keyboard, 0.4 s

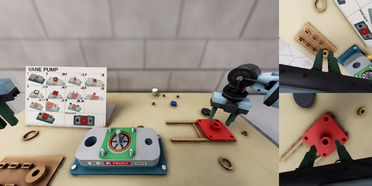R 353 329 318, 1 100 0, 87 -1 -49, 52. L -386 222 205, 0 100 1, 87 0 50, 14. Base. Camera 408, 0 51 86, 100 0 0

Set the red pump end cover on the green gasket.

R> f30 w1
